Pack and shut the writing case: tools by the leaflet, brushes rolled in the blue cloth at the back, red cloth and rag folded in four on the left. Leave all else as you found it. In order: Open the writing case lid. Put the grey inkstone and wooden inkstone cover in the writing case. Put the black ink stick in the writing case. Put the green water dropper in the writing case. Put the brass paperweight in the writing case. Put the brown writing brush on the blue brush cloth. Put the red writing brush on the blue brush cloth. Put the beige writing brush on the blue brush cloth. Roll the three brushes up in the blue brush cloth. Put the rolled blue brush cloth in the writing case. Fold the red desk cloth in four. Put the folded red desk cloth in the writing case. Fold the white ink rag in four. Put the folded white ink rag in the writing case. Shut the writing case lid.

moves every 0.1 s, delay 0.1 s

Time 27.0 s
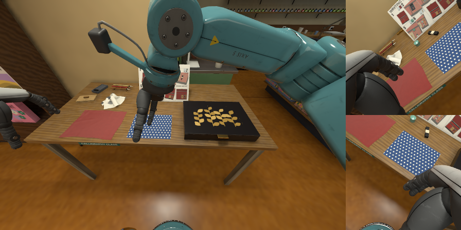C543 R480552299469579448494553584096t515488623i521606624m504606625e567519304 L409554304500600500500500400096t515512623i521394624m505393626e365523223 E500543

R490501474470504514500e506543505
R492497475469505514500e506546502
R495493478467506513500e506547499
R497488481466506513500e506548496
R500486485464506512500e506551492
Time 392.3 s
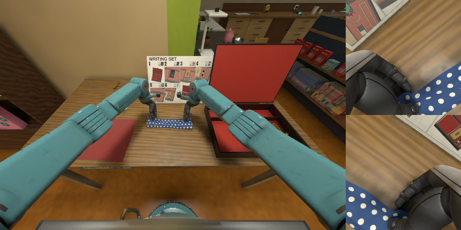C549 R519630362482584448506553584020t515529624i521565625m504564625e557568300 L471630364510584446494447416020t515471624i521436625m504435625e440564302 E500549

R500501502506500499500 L500501502506500499500
R501502503508500500500 L500502503508500500500
R501502503509500500500 L500502503509500500500
R501501504510500499500 L501502504510500499500
R500501504511500499500e515509494 L500501504511500499500
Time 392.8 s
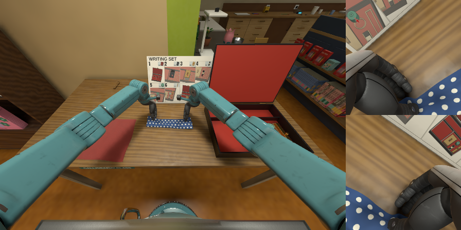C549 R519630363483590459506542590020t515529624i521565625m504564625e561572298 L471631366510590457493458410020t515471624i521436625m504435625e433569300 E500549

R500500503511500500500 L500501503511500499500
R500500503511500500500 L500500503511500499500
R500500503511500499500 L500500503511500499500
R500501503511500499500 L500500502511500499500
R500501503511500499500 L500500502511500499500e485506492
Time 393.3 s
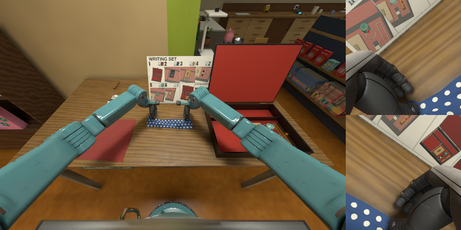C549 R520631366485597479507523597020t515529624i521565625m504564625e569577294 L472631368512596477493477403020t515471624i521436625m504435625e425574295 E500549

R500502502511500499500 L500501503511500499500
R500502502511500500500 L500502503511500499500
R500502502510500500500 L500503502509500499500
R500501501507500500500 L500502502507500499500
R500501501505500500500 L500501501506500500500
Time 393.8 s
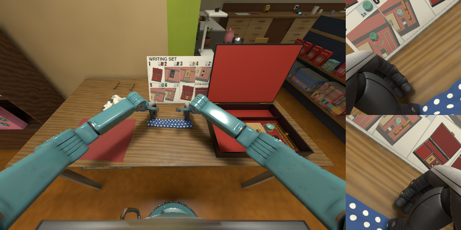C549 R520632368486599497507504600020t515529624i521565625m504564625e573582290 L472632370514599495493496400020t515471624i521436625m504435625e418578291 E500549

R500501501
hold
hold
hold
R500494499502500499500 L500495500501500500500
R500488499503500498500 L500488499503500500500
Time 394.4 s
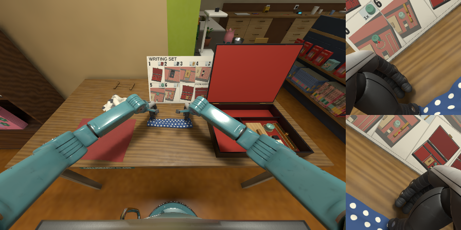C549 R519632368486599501507500600020t515529624i521565625m504564625e574583289 L472632370514599499493500400020t515471624i521436625m504435625e417579289 E500549

R500484498504500498500 L500484498505500501500
R499483496506499498500 L500483496506501502500
R499487494508498497500 L500486494507502502500
R499491492508497497500 L501491492508503502500
R498494490508497497500e510503495 L501495491509503502500
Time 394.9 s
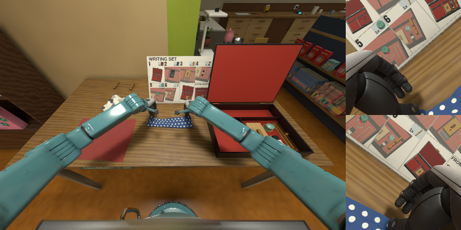C549 R519624367490599511505489599020t515529624i521565625m504564625e577583287 L472624369511599509491510401020t515471624i521436625m504435625e413580288 E500549

R497495488508497496500 L502496489509503502500
R497496486508497496500 L502496487509503502500
R496497484508497497500 L502497485509503502500
R495498482509497497500 L502498483509503503500
R495499482508497497500 L502499482508503503500
